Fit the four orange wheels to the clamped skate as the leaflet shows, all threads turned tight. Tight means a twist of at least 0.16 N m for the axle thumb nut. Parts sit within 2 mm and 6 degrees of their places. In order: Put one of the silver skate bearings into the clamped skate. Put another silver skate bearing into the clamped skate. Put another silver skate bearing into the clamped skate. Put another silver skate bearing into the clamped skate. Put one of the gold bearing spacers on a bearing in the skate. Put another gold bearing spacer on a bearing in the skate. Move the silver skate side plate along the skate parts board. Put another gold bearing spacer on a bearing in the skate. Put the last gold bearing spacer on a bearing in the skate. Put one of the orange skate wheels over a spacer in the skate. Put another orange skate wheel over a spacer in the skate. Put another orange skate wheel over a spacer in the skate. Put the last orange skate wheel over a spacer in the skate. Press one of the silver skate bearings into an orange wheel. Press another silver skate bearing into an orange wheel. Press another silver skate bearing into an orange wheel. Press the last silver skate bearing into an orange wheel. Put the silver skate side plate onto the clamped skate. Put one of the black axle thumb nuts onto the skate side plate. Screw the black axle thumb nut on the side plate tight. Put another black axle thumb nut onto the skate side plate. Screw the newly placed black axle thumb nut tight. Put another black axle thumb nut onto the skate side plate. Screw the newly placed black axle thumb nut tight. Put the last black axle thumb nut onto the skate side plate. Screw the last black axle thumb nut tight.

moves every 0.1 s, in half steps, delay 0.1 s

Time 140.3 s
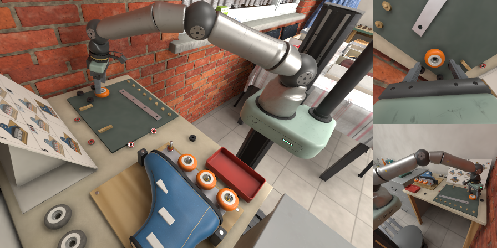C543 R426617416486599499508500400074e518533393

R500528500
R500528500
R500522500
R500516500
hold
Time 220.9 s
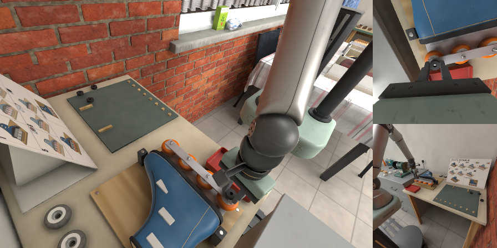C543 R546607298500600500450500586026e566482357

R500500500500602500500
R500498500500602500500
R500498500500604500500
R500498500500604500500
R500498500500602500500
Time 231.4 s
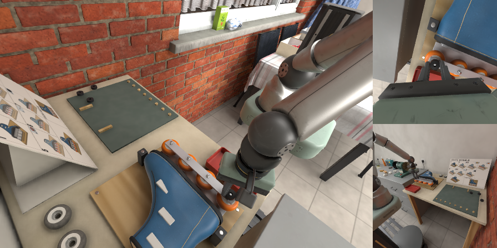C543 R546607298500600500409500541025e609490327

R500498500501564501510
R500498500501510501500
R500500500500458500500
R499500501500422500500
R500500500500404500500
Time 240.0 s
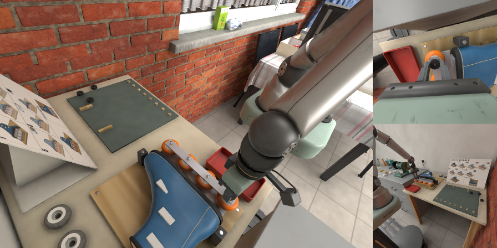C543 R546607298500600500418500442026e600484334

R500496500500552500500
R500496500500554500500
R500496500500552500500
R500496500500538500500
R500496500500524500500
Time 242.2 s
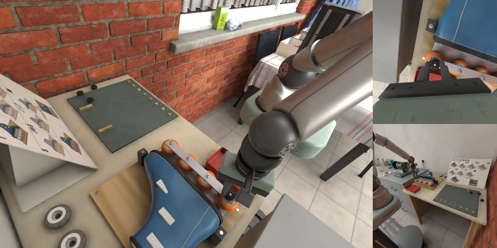C543 R546606298500600500407500537025e608489328

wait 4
R501502501
hold
hold
R501502501500504500510
hold
hold
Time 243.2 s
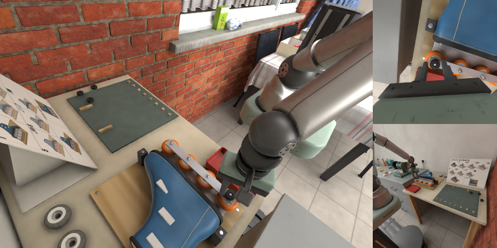C543 R546607298500600499408500538035e608489328

hold
R497490500501500499500
R496476501501498499500
R480464517500492500500
R455460540503484500500
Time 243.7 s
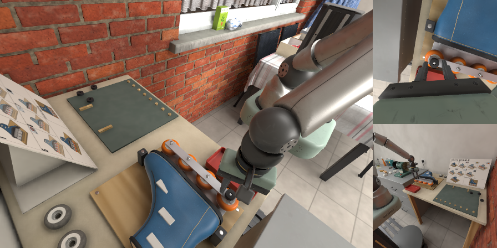C543 R545603299500600500407500538035e608488329

R432464557504478499500
R424474562504474499500
R419482567504472499504
R417488567506472500500
R417492567506472500500
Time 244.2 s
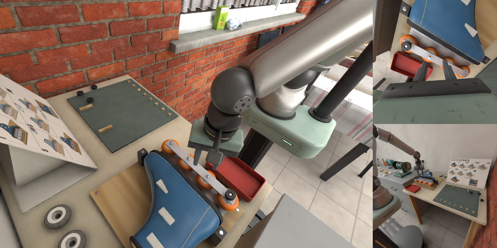C543 R526595315501600504401500516039e597484335

R418494568506472500500
R418496568506472500500
R418498568506472500500
R417500567506472500500
R417500567506472503500
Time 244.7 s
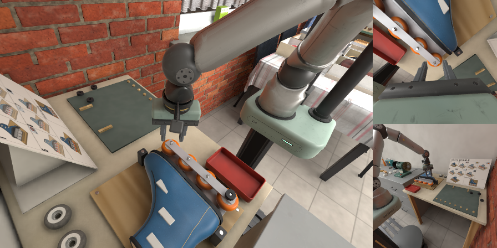C543 R503594333500600509401501489039e581487338

R417502567506472503500
R417502567504472501500
R417506567504474501500
R418506568504474504500
R417508567504472504500
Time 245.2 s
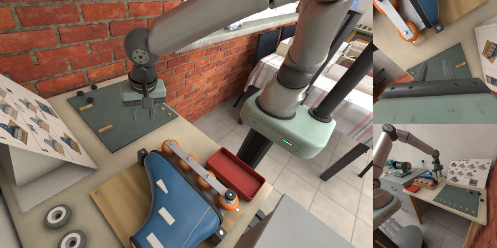C543 R480595352495599513407501463039e564492343

R415508568506472503500e439532524
R417510567506472503500e439534527
R418512565504472504500e439534535
R417514567504472504500
R415514565504472504500
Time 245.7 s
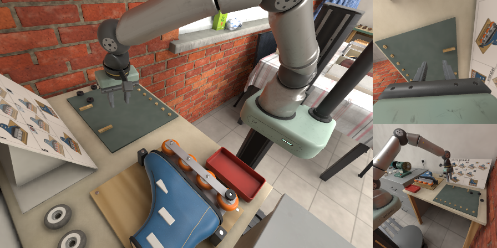C543 R457598370489598515420501440039e547500351

R417516564501472504500
R418520565503472506500
R418524565503472506500
R419528561504472504500
R422534561503472506500
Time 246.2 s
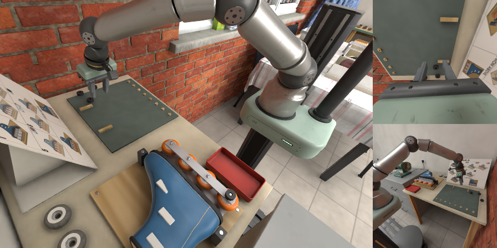C543 R434603388482597514439500421039e531513365

R427540557503472506500
R438544548501478504500
R455548534501484504500
R473544518500490503500
R487534507
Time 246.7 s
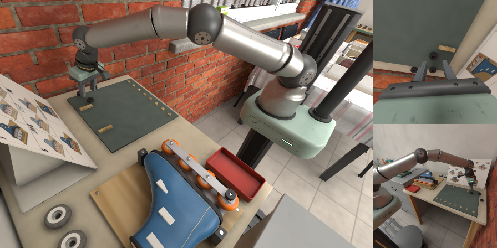C543 R418615401476596512457500410039e519532380

R496520501
R500508497
hold
R500500500
hold
R501504501
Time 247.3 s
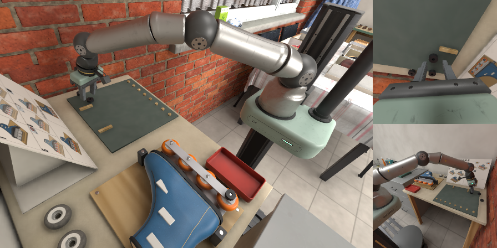C543 R417619401475596512457500410039e517536382

R503512503
R503518503
R503522503
R501522501
R500516500501500501500
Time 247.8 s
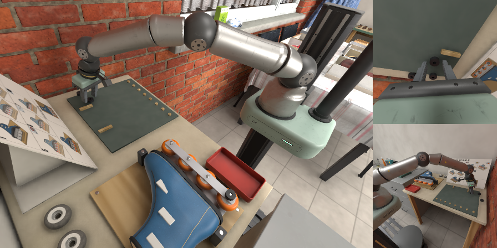C543 R418623402475596512457500410039e517537382

R500510500
hold
hold
R499498499500500500461
hold
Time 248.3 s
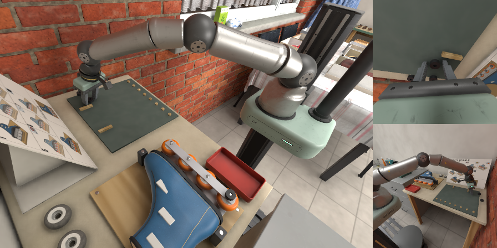C543 R418625402475596512457500410039e517538382

R500500500
hold
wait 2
R500482500
R503462497
R523440483
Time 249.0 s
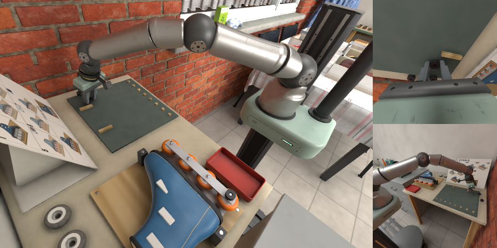C543 R418624402475596512457500410026e517537382

R545434466
R565438449500502500500
R576454441
R581464436500504497500e559422441
R583470436e561432442
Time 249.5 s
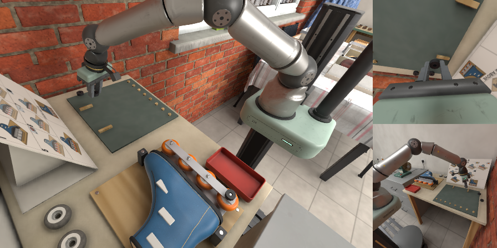C543 R431608392474596512457500410026e528515371

R583476433500502500500
R585480435500502500500
R585482435
R583484433501502499500
R585486432
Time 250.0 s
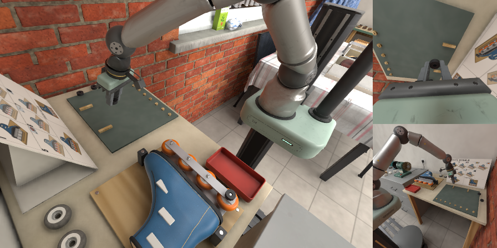C543 R454601374475596512455500411026e545497358

R585488432499502499500
R586490433499504499500
R586492433
R585494432
R585494432501502499500
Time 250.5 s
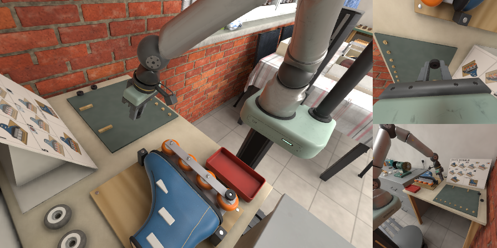C543 R478598355475596513453500412026e565487349

R585494432
R586496433500502500500
R586498433500502500500
R585500432500502500500
R585502432500502500500
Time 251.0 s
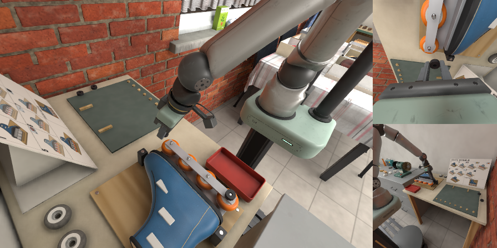C543 R501597337475596514451500413026e584482342

R586504433500502500500
R585508435
R579510438501502499500
R566514448e548512477
R552518459499502499500
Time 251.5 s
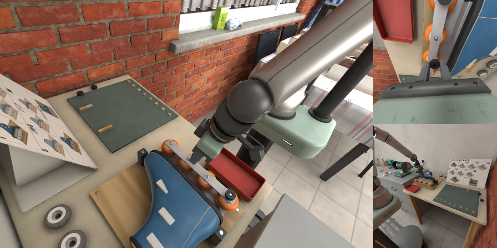C543 R524598319475596515450500413026e601482337

R531522475
R514524489
hold
R500504500
hold
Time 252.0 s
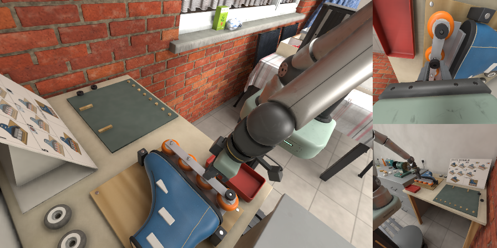C543 R532604312476596514449500414026e605485333

hold
R499504499500490500500
R499508499500482500500
R499510499500476500500
R501508499500472500500
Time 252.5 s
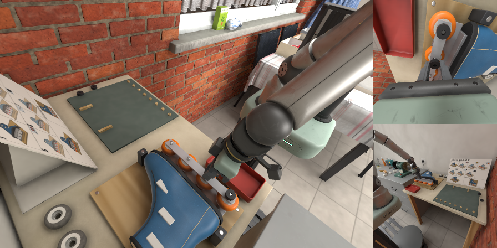C543 R532604312475596513455500411026e604484334

R500508500500472500500
R500506500500474500500
R500504500500484500500
R500504500500494500500
hold
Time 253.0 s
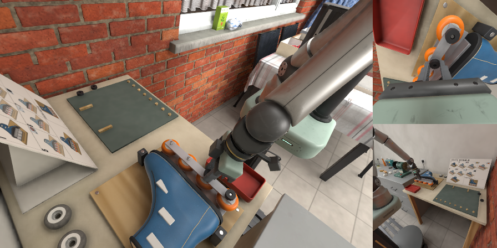C543 R532606312473596507476500403026e601482337

hold
R500500500500500500500
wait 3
R500500500500500500510
hold
hold
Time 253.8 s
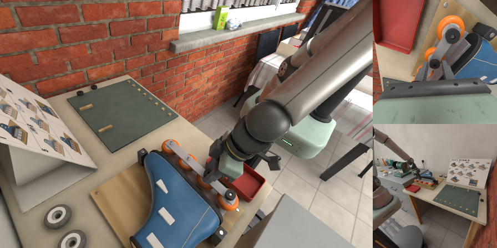C543 R532606312473596507476500403036e601482337

hold
R500502500500500497500
R500504500499500493500
R500504500497500486500
R503502500494500477500
R503500500493500473500
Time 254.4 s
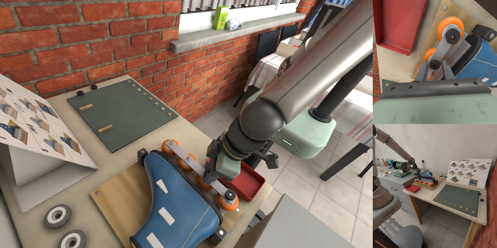C543 R532607312480598505476501403036e598482338

R501498499493500476500
R503500497494500480500
R501500499497498486500
R500502500499488490500
R500502500499464496500
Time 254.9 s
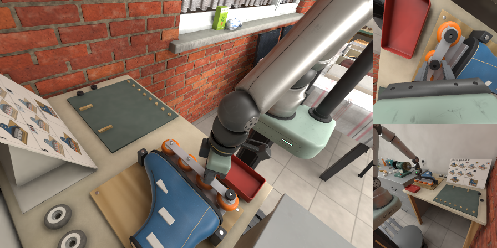C543 R533607312499600501478500402036e587481343

R499500501500438500500
R501498501500416500500
R500500500500404500500
R500500500500400500500
R500500500500398500500
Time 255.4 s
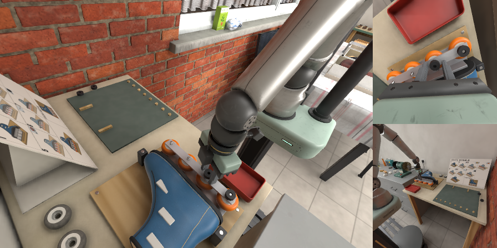C543 R533607312500600500547500412036e581480347

R500500500500398500500
R500500500500400500500
R500500500500400500500
R500500500500398500500
R500500500500398500500
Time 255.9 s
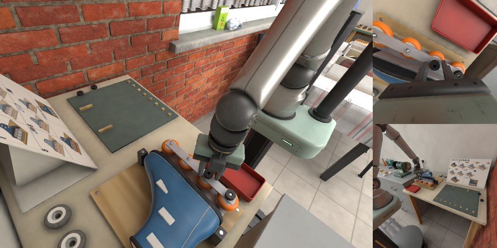C543 R533607312500600500599500488036e575479353

R500500500500400500500
R500500500500400500500
R500500500500398500500
R500500500500398500500
R500500500500400500500
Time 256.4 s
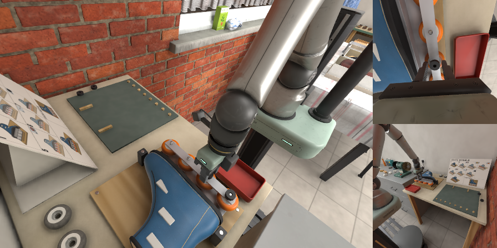C543 R533607312500600500566500575036e569480359

R500500500500400500500e482504516
R500500500500398500500
R500500500500398500500
R499500501500400500500
R500500500500400500500
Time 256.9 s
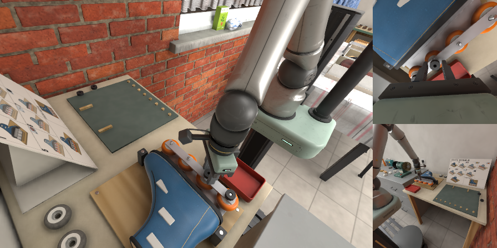C543 R533606312500600500476500597036e563481364

R500502500500404500500
R500502500500418500500
R500500500500440500500
R500500500500470500500
hold
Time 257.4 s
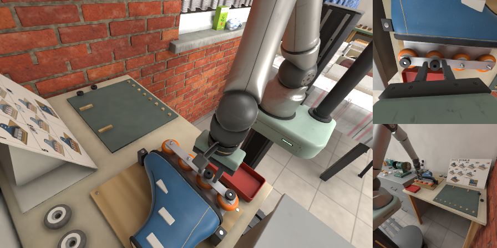C543 R533607312500600500417500556036e557483370

hold
R500500500500530500487
R500500500500560500500
R500500500500580500500
R500500500500594500500
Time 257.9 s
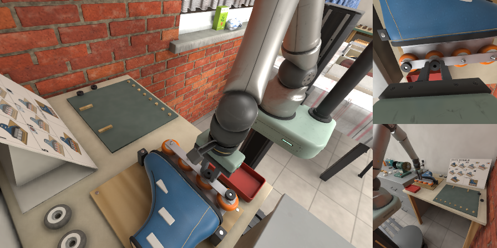C543 R533607312500600500436500577026e558482369

R500498500500602500500
R500498500500604500500
R500498500500602500500
R500498500500602500500
R500498500500602500500
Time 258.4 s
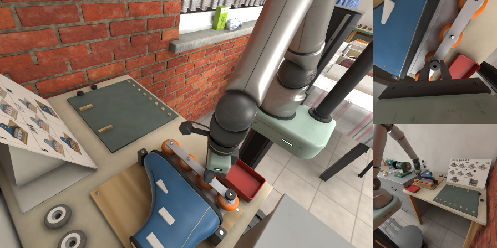C543 R533607312500600500527500596026e564480363

R500498500501604501500
R500498500501604501500
R500498500500602500500
R500498500500602500500
R500498500500602500500
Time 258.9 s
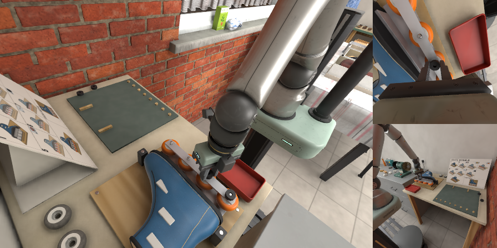C543 R533607312500600500595500531026e571480357

R500498500500602500500
R500498500500602500500
R500498500500604500500
R500498500500604500500
R500498500500602500500
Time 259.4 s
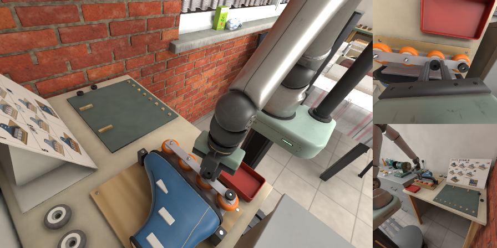C543 R533607312500600500579500439026e576480352

R500498500500602500500
R500498500500602500500
R500498500500602500500
R500498500500604500500
R501498499500604500500e531508472
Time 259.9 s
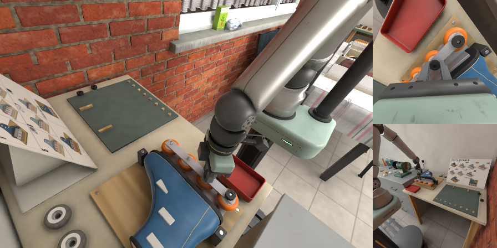C543 R532607312500600500494500400025e582481346

R501498499500602500500
R501498499500602500500
R501498499500602500500
R501498499500602500500
R501498499500602500500
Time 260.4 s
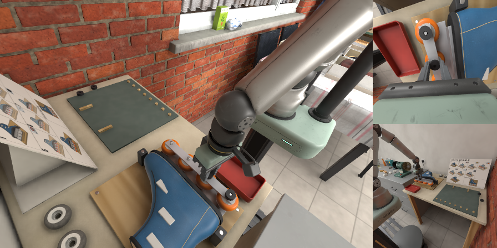C543 R532607312500600500414500450025e590483339

R501498499500602500500
R501498499500602500500
R501498499500602500500
R501498499500602500500
R501498499500600500500
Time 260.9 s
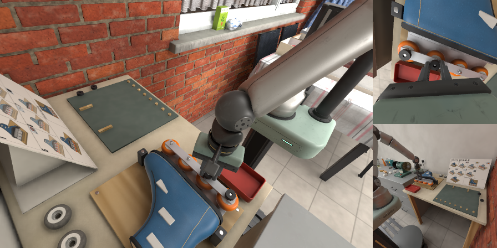C543 R533607312500600500410500543025e597487331

R500498500500588500500
R500498500500564500510
R500498500500512500500
R500500500501458501500
R500500500500422500500
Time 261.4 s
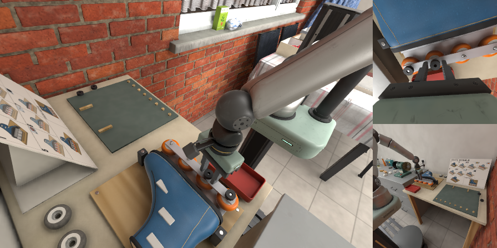C543 R533607312500600500439500579035e602491326

R500500500500404500500
R499500501500398500500
R501500501500396500500
R500500500500396500500
R500500500500398500500
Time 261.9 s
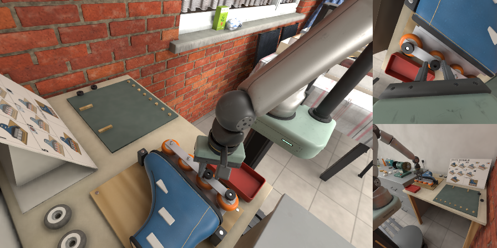C543 R533607312500600500400500500035e595486334

R500500500500398500500e479488521
R500500500500398500500
R500500500500398500500
R500498500500398500500
R500500500500398500500
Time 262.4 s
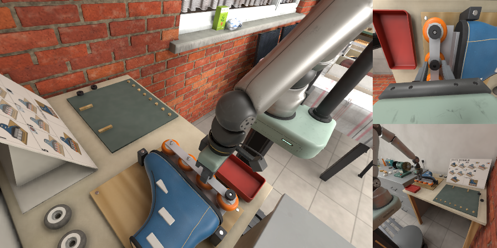C543 R532607312500600500444500417035e588482340

R500500500500398500500
R499500501500398500500
R500500500501398499500
R500500500501398499500
R500500500500398500500
